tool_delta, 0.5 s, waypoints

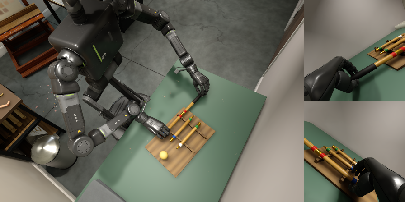R -44 1036 333, 38 91 -17, 75 -42 -51, 31, tips 12 22 124, 22 69 125, 4 68 125, -10 62 119, -28 69 109. L 188 1043 568, 15 84 -51, -57 50 65, 14, tips 14 -33 124, 22 -63 127, 3 -62 126, -12 -48 116, -28 -55 110. Base. Camera 1860, -10 89 45, 99 11 0

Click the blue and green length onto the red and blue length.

R509515470505519460518t502492500i499509500m500511500r497517502l501512500 L500500500500500500486t504475490i499512496m501511495r500500500l500500500 B500500500
